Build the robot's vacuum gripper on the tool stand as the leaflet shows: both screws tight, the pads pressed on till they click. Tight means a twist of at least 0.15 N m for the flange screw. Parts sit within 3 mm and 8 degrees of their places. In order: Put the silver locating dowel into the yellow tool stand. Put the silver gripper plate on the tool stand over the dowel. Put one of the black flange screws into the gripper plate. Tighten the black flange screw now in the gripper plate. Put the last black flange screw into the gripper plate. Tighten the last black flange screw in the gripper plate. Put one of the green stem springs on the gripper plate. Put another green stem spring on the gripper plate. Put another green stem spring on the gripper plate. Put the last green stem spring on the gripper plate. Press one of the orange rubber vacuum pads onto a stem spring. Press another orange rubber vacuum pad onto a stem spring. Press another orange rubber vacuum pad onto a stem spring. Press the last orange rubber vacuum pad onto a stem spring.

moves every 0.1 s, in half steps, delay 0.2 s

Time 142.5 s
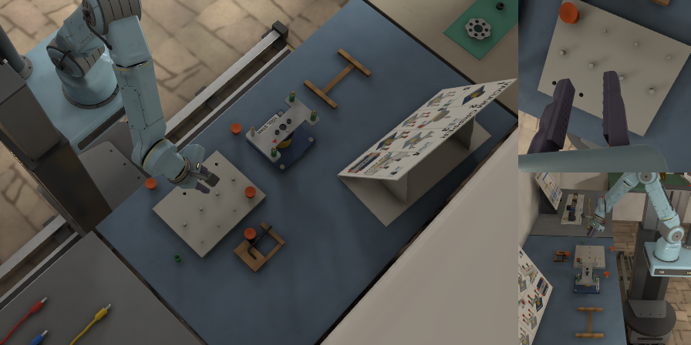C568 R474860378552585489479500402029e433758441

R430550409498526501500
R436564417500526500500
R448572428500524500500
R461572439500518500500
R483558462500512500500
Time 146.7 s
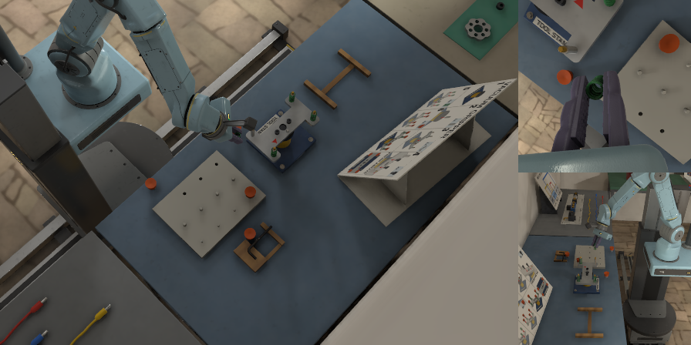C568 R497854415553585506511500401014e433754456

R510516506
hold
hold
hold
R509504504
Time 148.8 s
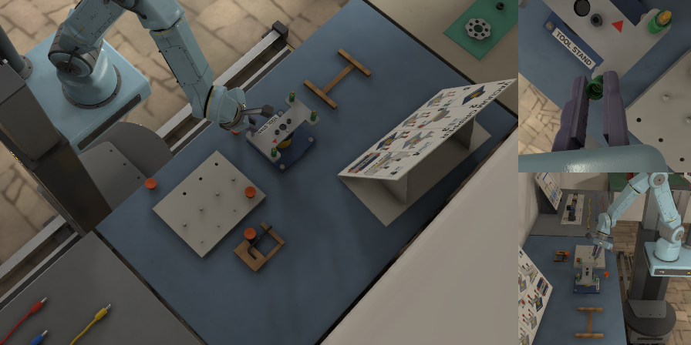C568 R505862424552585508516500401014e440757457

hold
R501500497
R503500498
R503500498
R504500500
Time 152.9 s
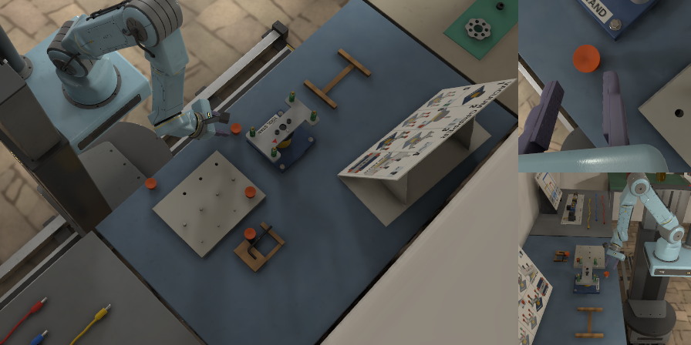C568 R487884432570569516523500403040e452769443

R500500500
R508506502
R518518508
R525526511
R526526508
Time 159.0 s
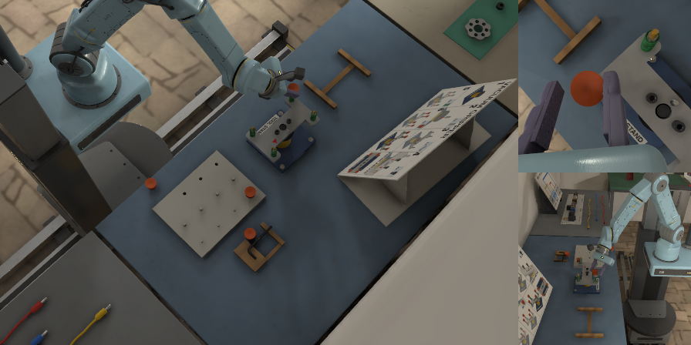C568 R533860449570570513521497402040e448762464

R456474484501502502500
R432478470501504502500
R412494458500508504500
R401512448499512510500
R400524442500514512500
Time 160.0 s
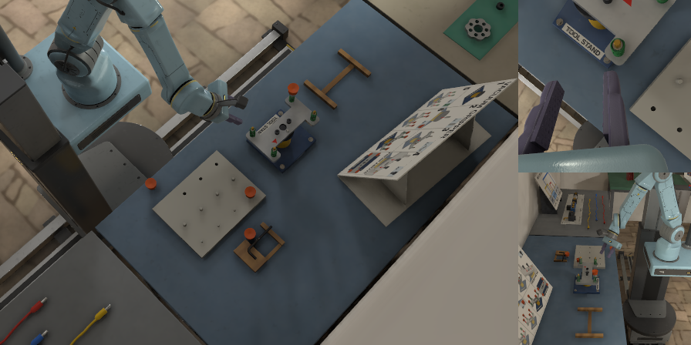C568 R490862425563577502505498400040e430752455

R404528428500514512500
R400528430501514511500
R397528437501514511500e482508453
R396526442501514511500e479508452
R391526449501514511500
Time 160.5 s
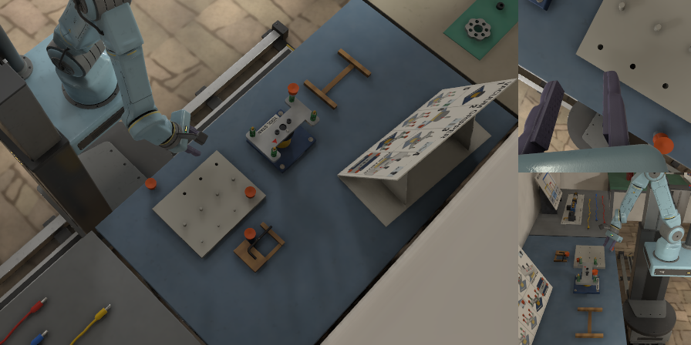C568 R466869408556583496494499400040e428754447

R388526458501514511500
R394528464502512508500
R409532469502510508500
R437534474501508506500
R470532483500506504500
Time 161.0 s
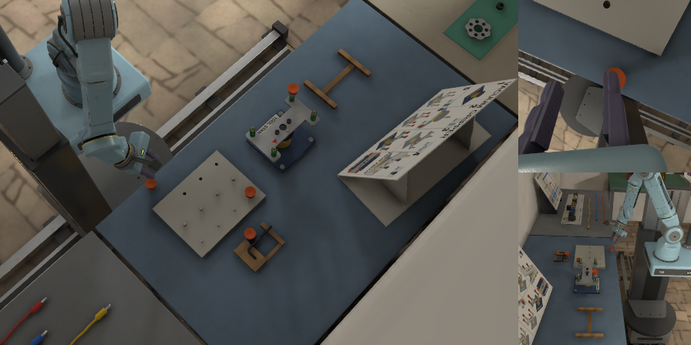C568 R435877395547588491481500402040e423758430

R491524492
hold
R500502500
hold
hold
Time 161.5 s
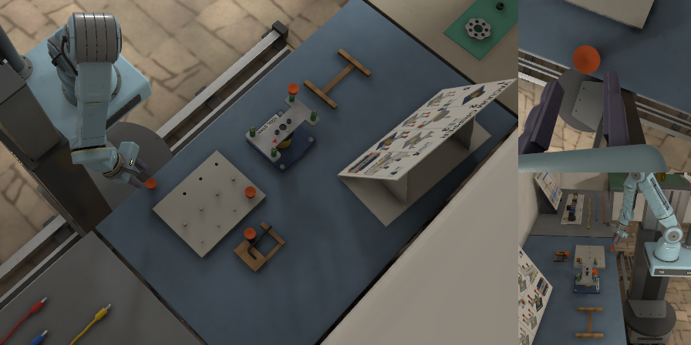C568 R431882393546588490479500402040e425762424

R510516501
R516530500
R520536498
R517532497e523528475
R514528497
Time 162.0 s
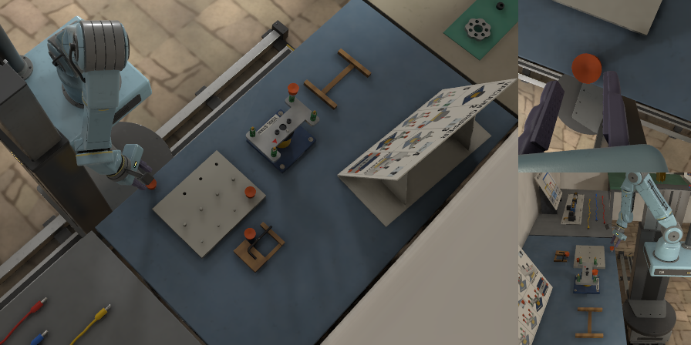C568 R433887393545589490478500402040e428765422

R511522499500500500460
R509514504
R504504507
R500500504
hold
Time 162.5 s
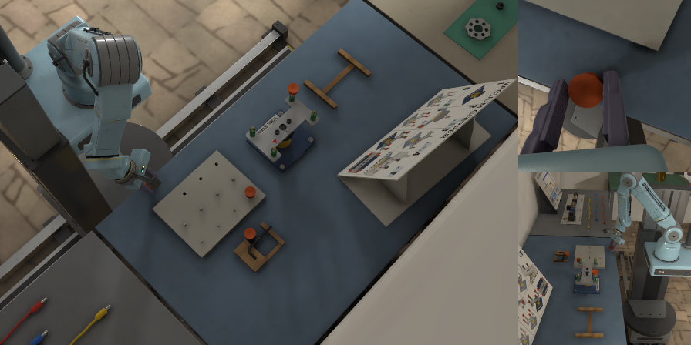C568 R437893393545589490479500402029e433771417

hold
hold
hold
hold
R504480502
R510458506
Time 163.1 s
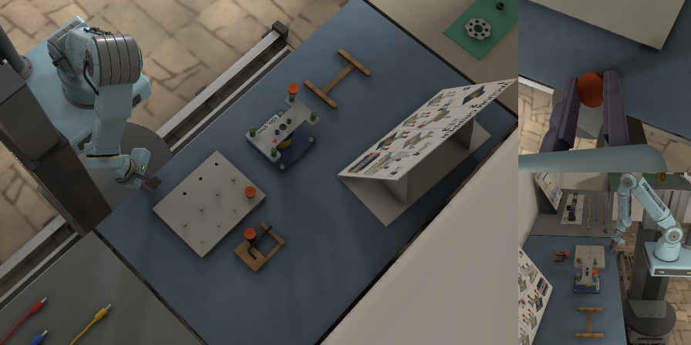C568 R437893393545589490479500402022e434771417

R529440514500496500500
R550428520500492500500
R565418525500492500500
R572414530500492500500
R579418533500490500500
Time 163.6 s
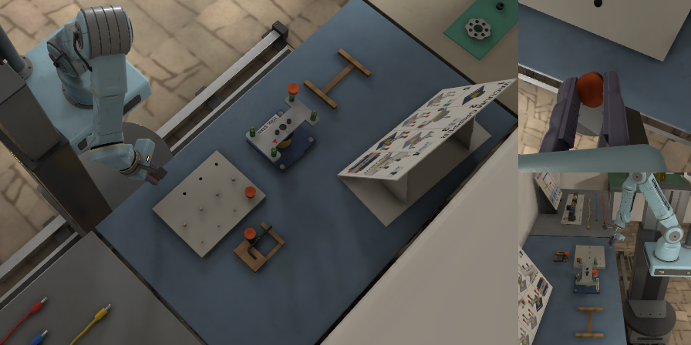C568 R443880396546589491481500402022e429760430

R583420533502490499500
R590430536502490499500
R593442539500490500500
R602456541500490500500
R605470544502490499500
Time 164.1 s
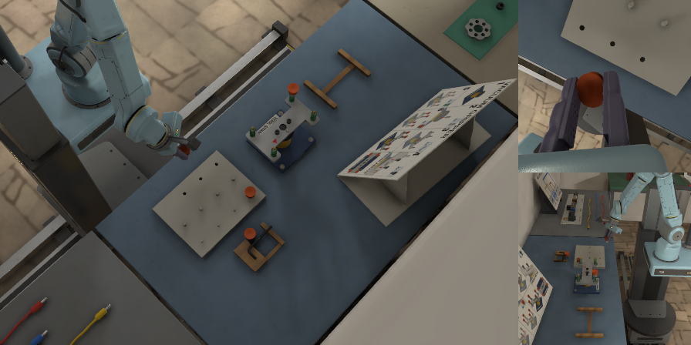C568 R467857406546588496492500400022e420749455

R609486546502490499500
R609496546500490500500
R610500543500490500500e556522514
R611500545500492500500
R608500544499492498500
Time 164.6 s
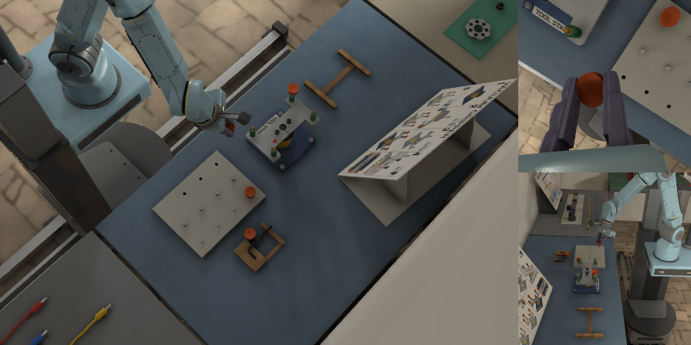C568 R493851417546589500500500400022e429751461

R610500548501490497500
R611502545502490499500
R607502543500490500500
R597506537499492498500
R582510527499494498500
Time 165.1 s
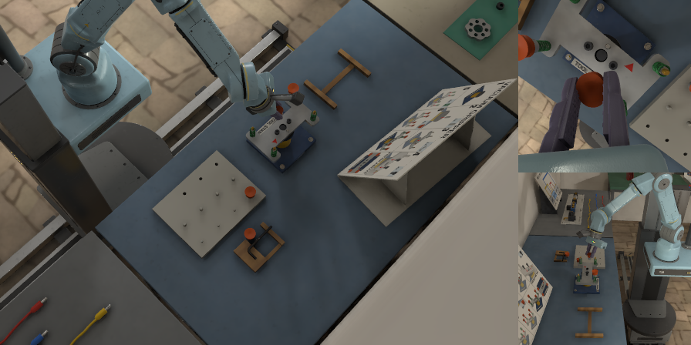C568 R527852430546589505510500400022e450763468

R554518513
R527522503502498499500
R508514498
hold
R498500501
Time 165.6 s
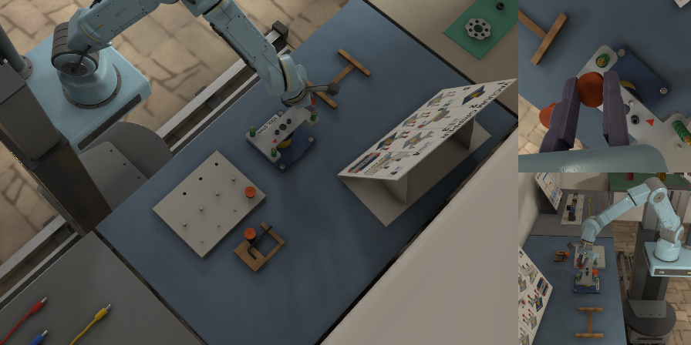C568 R543855436546589506514500401022e459770469

hold
R502502499
R508504498
R515506498
R517508497
R514506497
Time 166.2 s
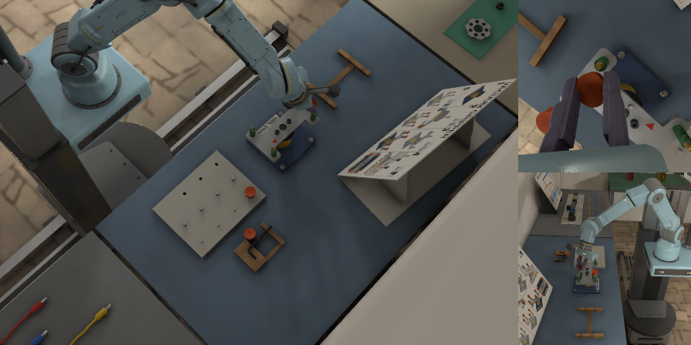C568 R544856435546588507514500401022e460771469

R508502498
hold
hold
R500510500
R500516500
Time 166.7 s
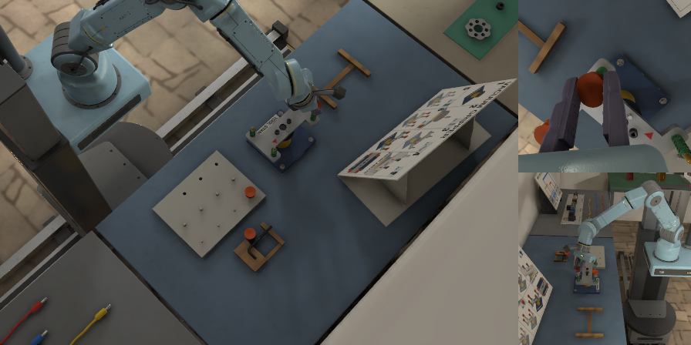C568 R546857435546588507514500401022e462773469

R502520499
R502520496
R502528496
R505532497
R503528498
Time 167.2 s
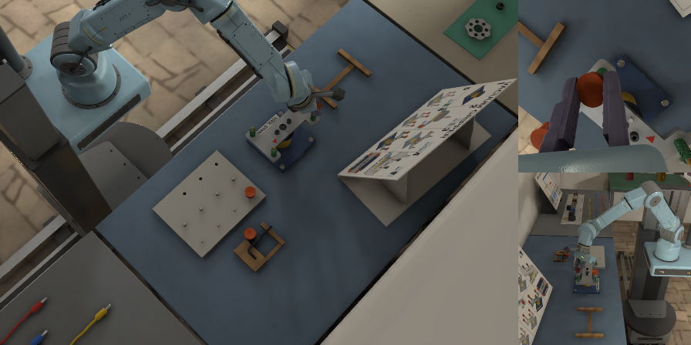C568 R546859435547588508514501401022e463774468

R503520498
hold
hold
R502508499
R500498500
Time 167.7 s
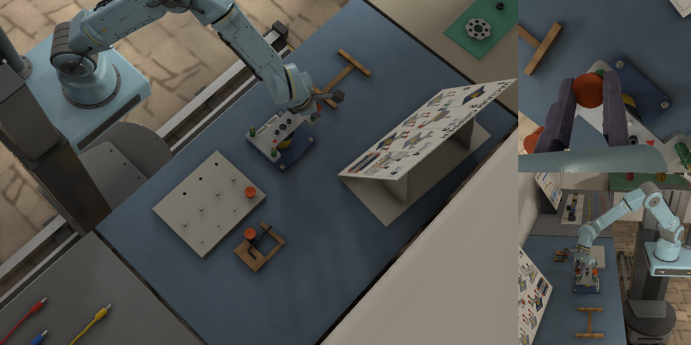C568 R546861435547588507514501401025e463774467

hold
R498496501
hold
hold
R500496500503500501514
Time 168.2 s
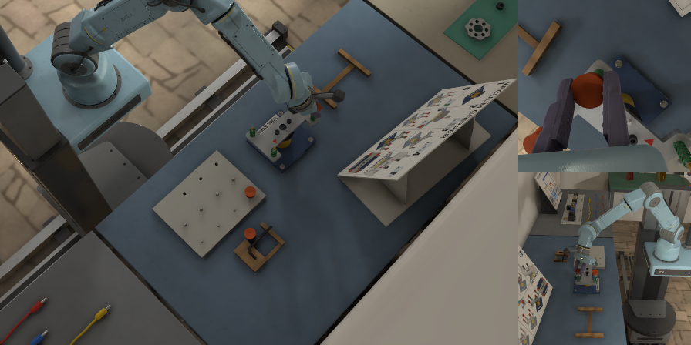C568 R546861435546588506514499401026e463774468

hold
hold
R500502500500500500500
R495492499
R485474495
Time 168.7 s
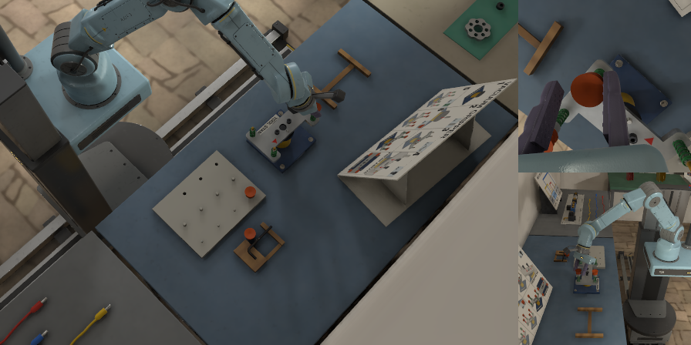C568 R546860435546588507514500401040e463774468

R472462479500502500500
R456462459500504500500
R444470433501508497500
R438484411501512497500e465474451
R436496400501512497500
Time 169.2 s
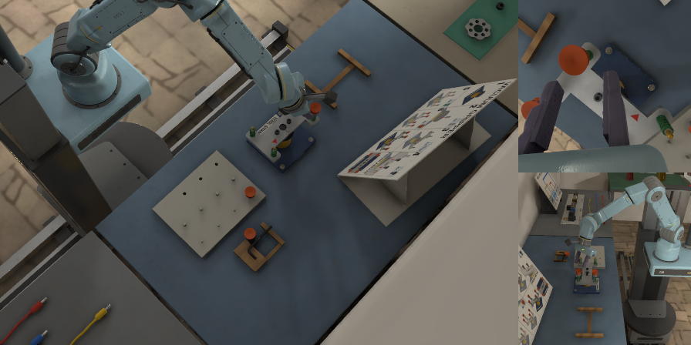C568 R539853428547588505512500401040e458769467

R435500399501512497500
R435500399501512497500
R436500396499512498500
R435508399499512498500
R436518400500514496500
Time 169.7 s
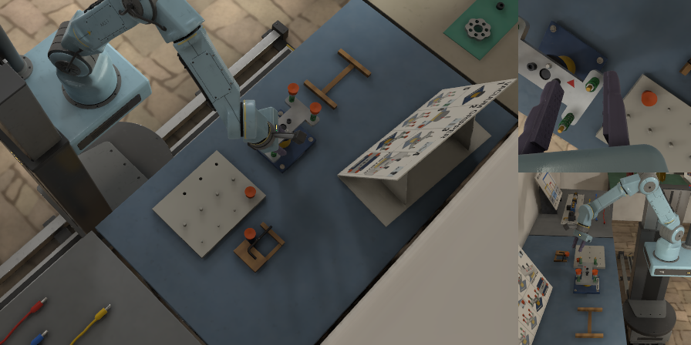C568 R521852401550587500500500400040e450764453

R440536403500514496500
R444552410499514498500
R447566420499514498500
R452580424498512497500
R460582433498512497500e500544427
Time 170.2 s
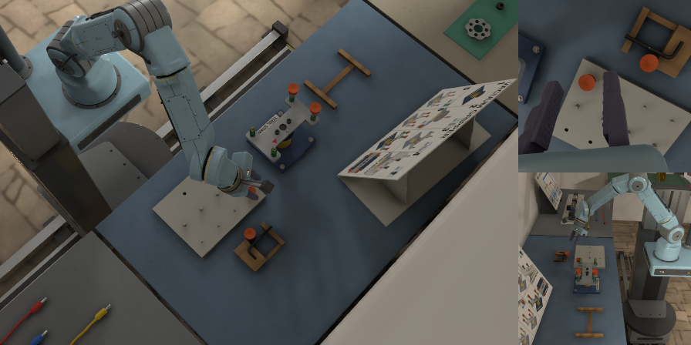C568 R505861374552585493487500401040e447768437

R470578443501510497500
R484562461501506497500
R499546478499504498500
R504526491
R502510499
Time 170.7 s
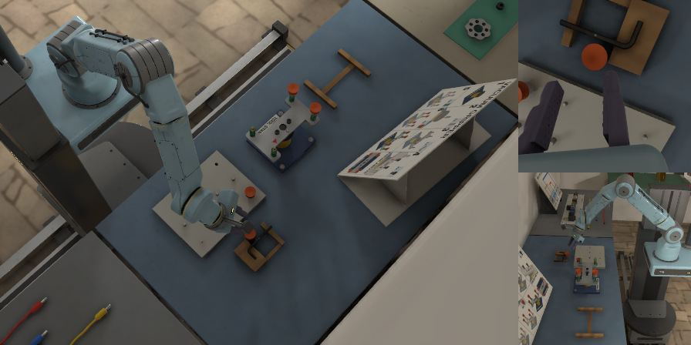C568 R497882359553584488478500402040e449781418

hold
hold
hold
R508514498
R516528496
R520534495
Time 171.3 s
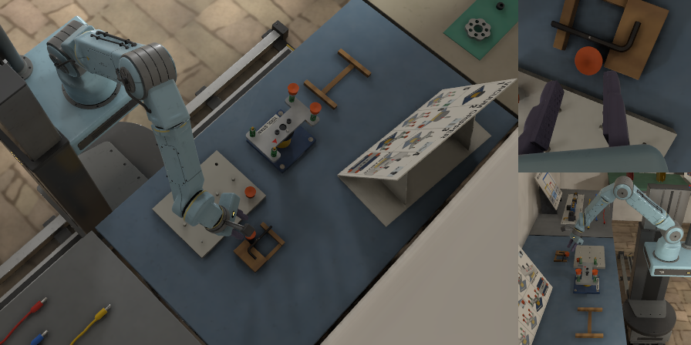C568 R497883359553584488478500402040e450783417

R519528496
R515524498
R512520498500500500460
R508512502
R504504507
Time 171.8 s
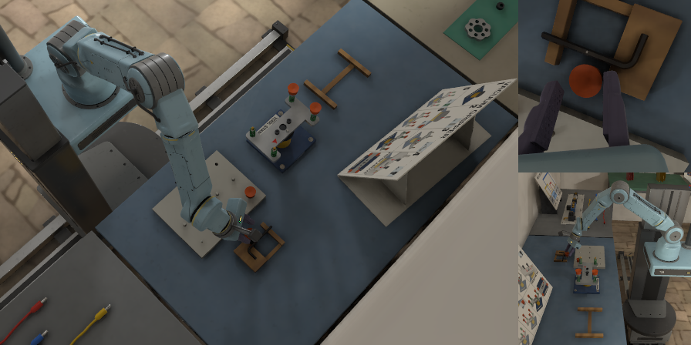C568 R502890358553584488478500402040e453788415

hold
hold
hold
hold
hold
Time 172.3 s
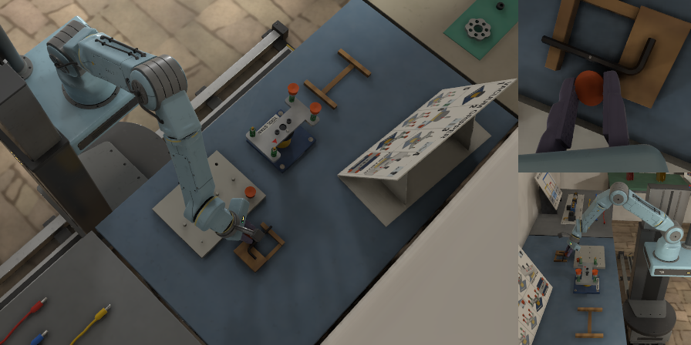C568 R503892359553584488478500402023e454789415

hold
R490480503
R482458508
R479436528500498500500
R486426552501496502500
R506426579501494502500
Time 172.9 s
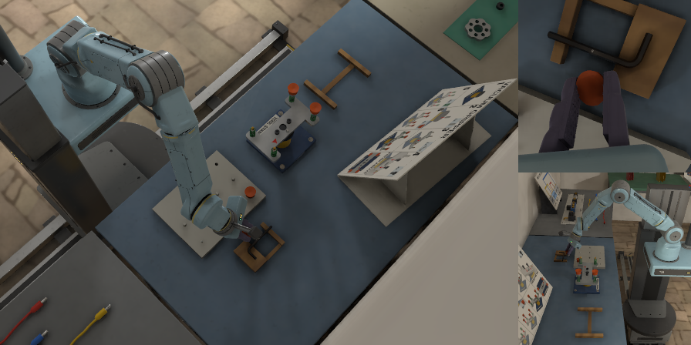C568 R500886360553584488478500402022e451782419

R523434597500492500500
R533438606500492500500
R532436608500492500500
R533438606501492502500
R533438606501492502500
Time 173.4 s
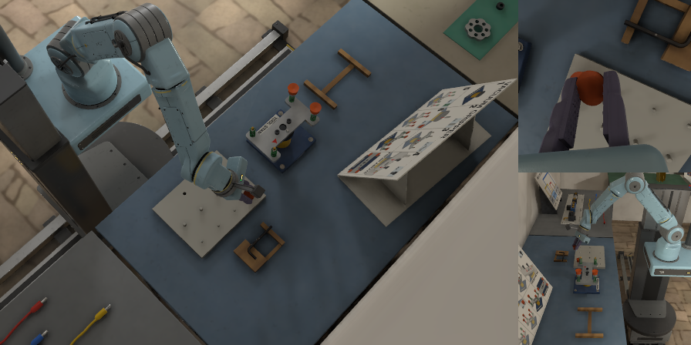C568 R503868381554584491484500401022e446768436

R534444596500494500500
R534458580500494500500
R527490544e499496519
R520514511
R511516496
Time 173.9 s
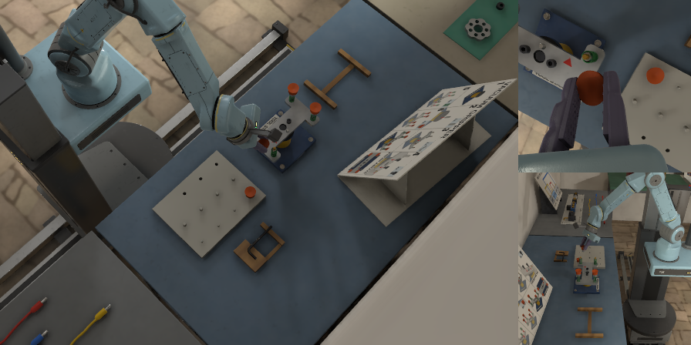C568 R513853409554584495491500400022e441758456

R504506500
hold
hold
R508504498497500499500
R516508496495500499500
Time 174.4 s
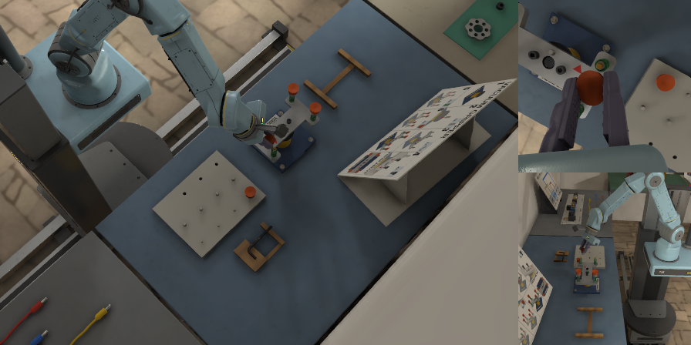C568 R515855409554584495491500400022e443759455

R518510495
R513506495497500499500
R508502498497500499500
hold
hold
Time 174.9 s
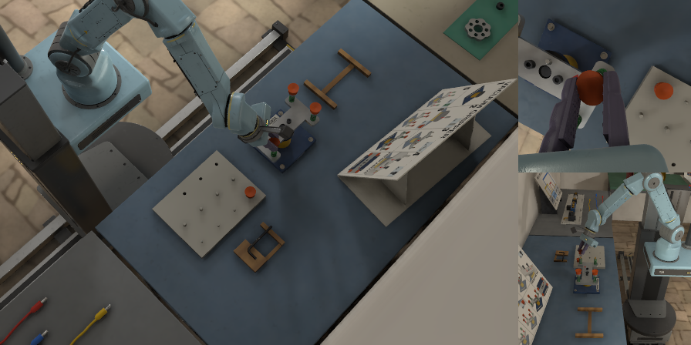C568 R518857408555584493491497400022e445761454

hold
R500508500
R500516500
R499520498
R500518496
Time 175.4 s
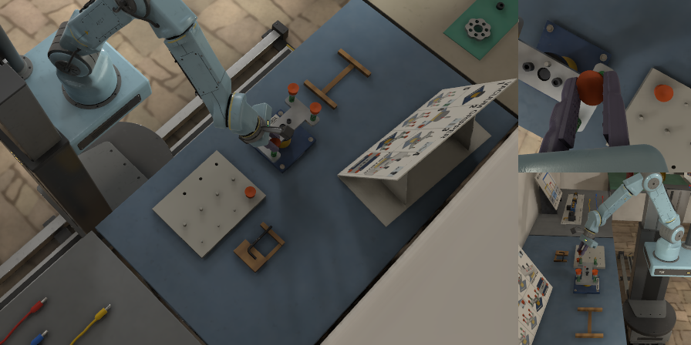C568 R519858408555583492491497400022e446761454

R502524496
R503520498
R503518498
hold
hold
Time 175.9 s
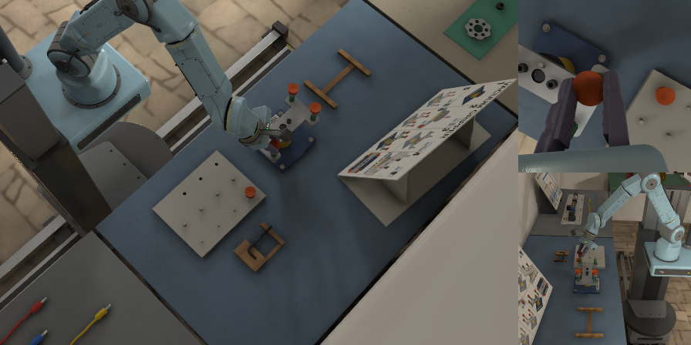C568 R519860408555583492491496400025e447763452

R502508499
R500498500
R498496501
hold
hold
R500496500500500500514
